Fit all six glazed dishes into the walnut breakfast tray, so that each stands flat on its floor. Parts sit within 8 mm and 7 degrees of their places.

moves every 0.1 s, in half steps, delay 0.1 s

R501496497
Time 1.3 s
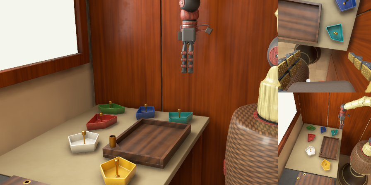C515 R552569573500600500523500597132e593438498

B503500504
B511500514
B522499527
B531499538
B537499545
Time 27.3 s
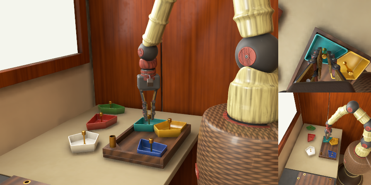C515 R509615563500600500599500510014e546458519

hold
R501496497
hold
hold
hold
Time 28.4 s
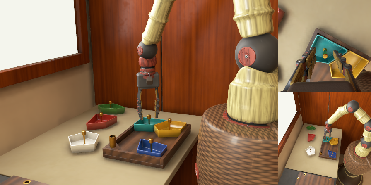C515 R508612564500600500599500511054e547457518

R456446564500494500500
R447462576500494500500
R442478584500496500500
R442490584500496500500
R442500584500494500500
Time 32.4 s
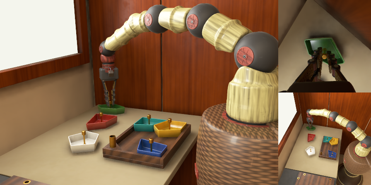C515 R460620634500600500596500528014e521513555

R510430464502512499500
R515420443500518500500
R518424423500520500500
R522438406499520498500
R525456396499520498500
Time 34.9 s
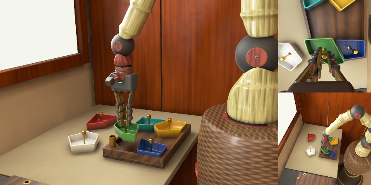C515 R487604515500600501585501447014e543448490

hold
hold
hold
hold
hold
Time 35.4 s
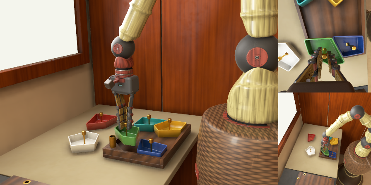C515 R487605513500600500583500444014e542449490

hold
R501496502
hold
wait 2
R504502499501502502500
R504512500500504500500
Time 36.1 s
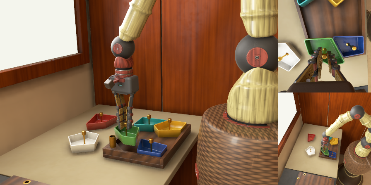C515 R487605513500600500583500444014e542449490

R504522500500504500500
R503528501
R502532499
R502532499
R502524499
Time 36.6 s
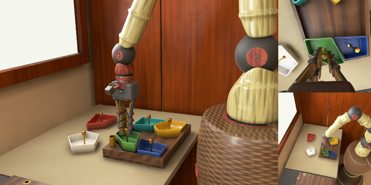C515 R487612513500600500582500442014e538452492

R502514499
R502504499
hold
hold
R502500499500500500540
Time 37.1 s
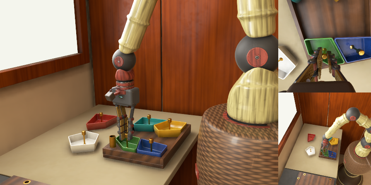C515 R487616513500600500582500442013e535455493

hold
hold
hold
hold
hold
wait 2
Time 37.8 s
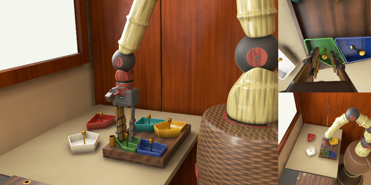C515 R487616513500600500582500442036e535455493

hold
hold
R500488500
R500470500
R489450504
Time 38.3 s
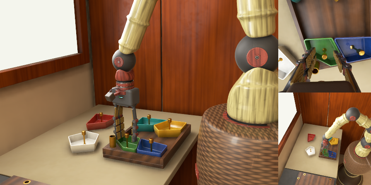C515 R487616513500600500582500442054e535455493

R470440511
R446444522
R427462532
R414484537
R410500539
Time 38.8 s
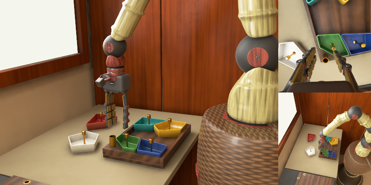C515 R477604517500600500582500442054e537451492

R412506538
R414510537
R419514535
R427520532
R440518527
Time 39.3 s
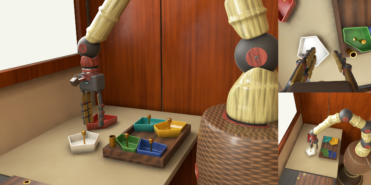C515 R454606527501600500582499442054e522462498

R458514518
R476506509
hold
R501498497
hold
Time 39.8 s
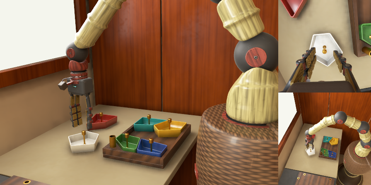C515 R444610532501600500582499442054e515468501

hold
hold
R500514500500500500460
R500530500500500500460
R501542497500500500460
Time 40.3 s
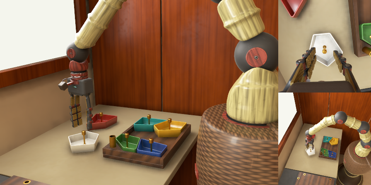C515 R444611532500600500582500442054e514469502

R501536497
R503524497501500502460
R502510499501500502460
R502502499501500502462
hold
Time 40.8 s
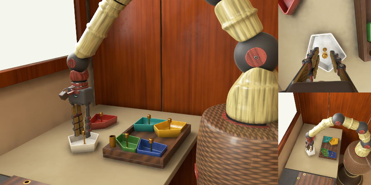C515 R444620532500600500582500442029e511474503

hold
hold
hold
hold
R508480499500504500500
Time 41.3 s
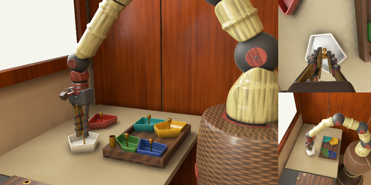C515 R444620532500600500582500442014e511474503

R517460500500510500500
R533436502500518500500
R549422505500526500500
R567420507500530500500
R578428509500530500500
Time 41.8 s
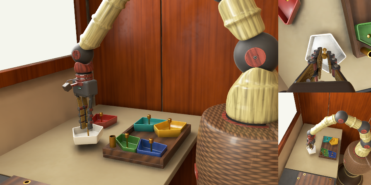C515 R448612533500600500576500435013e519465502

R590444511499530498500
R596456511499530498500
R601470513499530498500
R603480512499530498500
R606496513499530498500
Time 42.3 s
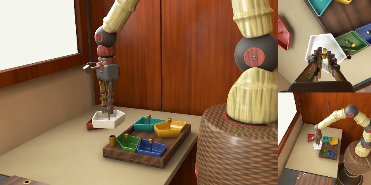C515 R472597536499600500554501416013e537452499

R603510512501530497500
R592524510501530497500
R578534509501530497500
R556534507500526500500
R536526504500520500500
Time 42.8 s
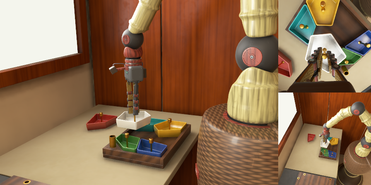C515 R496601539500600500529500404013e547448500

R517510500
R506500498
hold
hold
R503502497500502500500
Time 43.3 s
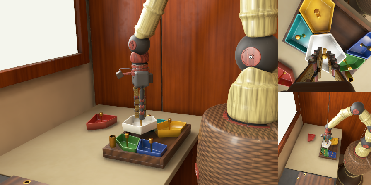C515 R500605539500600500521500402013e548450502

R503510497
R503520497
R501526497
R501532497
R501530497
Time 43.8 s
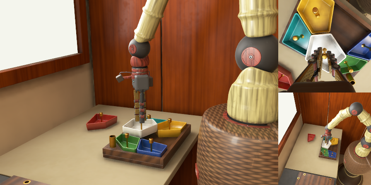C515 R501610539500600500520500402013e545452504

R501522497
R503514497
R502504499
hold
hold
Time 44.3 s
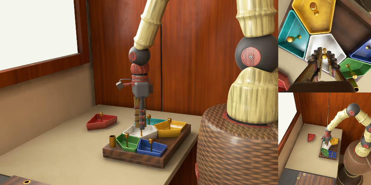C515 R501616539500600500520500402013e542455506

R502500499500500500540
hold
hold
hold
hold
hold
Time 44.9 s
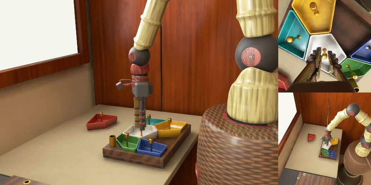C515 R501616539500600500520500402023e542456506

hold
hold
hold
hold
R502486499
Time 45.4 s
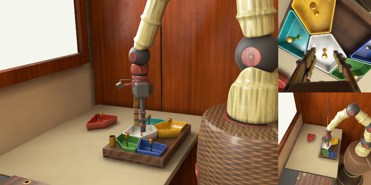C515 R501616539500600500520500402054e542456506

R500466500
R489444511
R474430527
R452436548
R435456565
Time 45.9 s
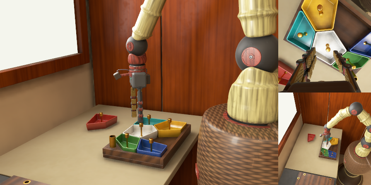C515 R497605543500600500520500402054e545451504

R424480576
R422496581
R424506580
R425512580
R425514578
